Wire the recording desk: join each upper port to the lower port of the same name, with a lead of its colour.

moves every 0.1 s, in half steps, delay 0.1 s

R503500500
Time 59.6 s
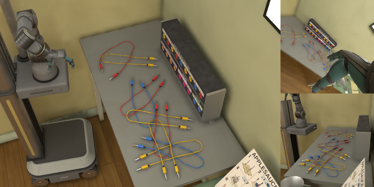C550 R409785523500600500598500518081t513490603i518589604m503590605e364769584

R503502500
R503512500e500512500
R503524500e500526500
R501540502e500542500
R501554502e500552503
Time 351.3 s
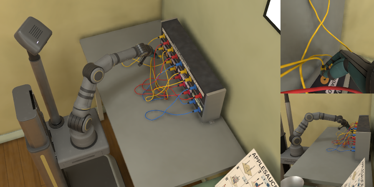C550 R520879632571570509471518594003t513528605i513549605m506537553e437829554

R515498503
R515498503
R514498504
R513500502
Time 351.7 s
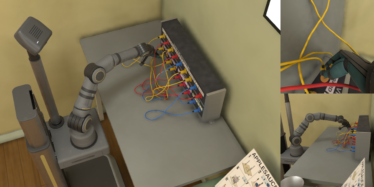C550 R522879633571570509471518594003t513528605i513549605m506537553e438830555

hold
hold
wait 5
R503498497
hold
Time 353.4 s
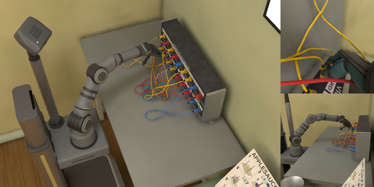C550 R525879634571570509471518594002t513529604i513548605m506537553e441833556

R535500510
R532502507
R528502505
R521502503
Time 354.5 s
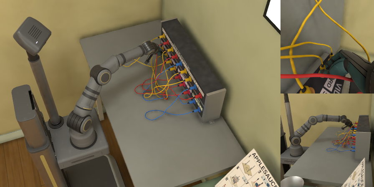C550 R528879636571570509471517594002t516527605i514547605m506537552e445838558

R495504491
R496502493
hold
hold
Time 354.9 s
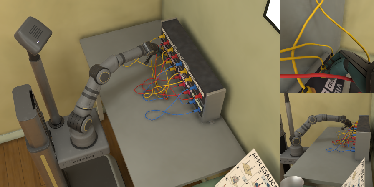C550 R528879635571570509471517594002t513528604i513548605m506537552e444836557

hold
Rt504522491i504479490
Rt501508498i501492498
Rt500499500i500501500
Rt500499500i500501500
Rt500498500i500501500
Rt500498500i500501500
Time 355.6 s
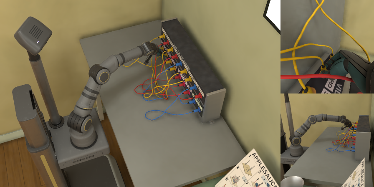C550 R528879635571570509471517594005t512526605i513551606m506537552e443835557

Rt501495500i500505499m500500502
Rt501491500i500511499
Rt501493500m500500505
Rt500496500i500506500m500498506
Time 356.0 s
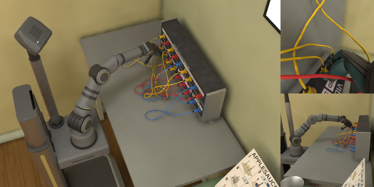C550 R528879635571570509471518594014t513520605i513558605m506537554e443835557

Rm500499506
Ri500499500m499500505
R499498498
R489492494
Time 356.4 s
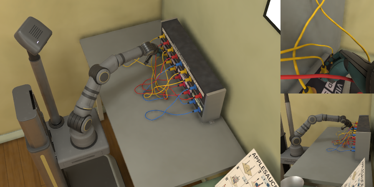C550 R528879635571570509471518594018t513518605i513561605m505536561e443835557

R471484488m500500501
R439472476
R406460465
R377448453
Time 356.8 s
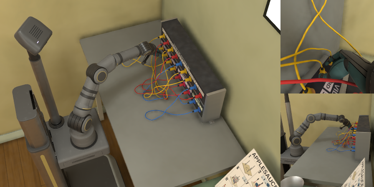C550 R523877633571570509471518594018t513518605i513561605m505536562e441832555

R362438447
R364418446
R369400449
R380382453
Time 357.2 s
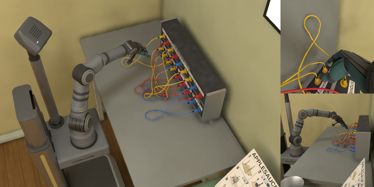C550 R502867626572569509471517594018t513518605i513561605m505536562e427820543

R391374457
R408378461
R423390466
R445414473
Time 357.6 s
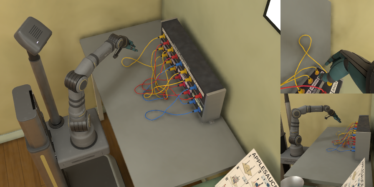C550 R485849620571570509471517594018t513518605i513561605m505536562e421815527

R463438482
R480464489
hold
hold
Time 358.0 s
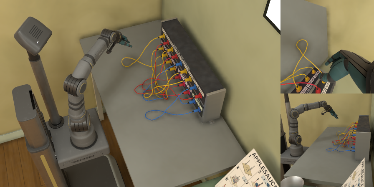C550 R479839617571570509471518594018t513518605i513561605m505536562e420814521

hold
hold
hold
hold
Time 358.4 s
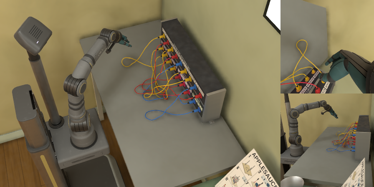C550 R479839617571570509471518594018t513518605i513561605m505536562e420814521

hold
hold
hold
hold
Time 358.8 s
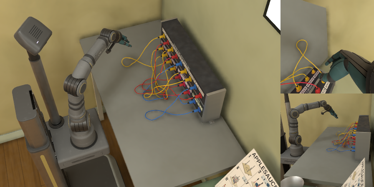C550 R479839617571570509471518594018t513518605i513561605m505536562e420814521

done
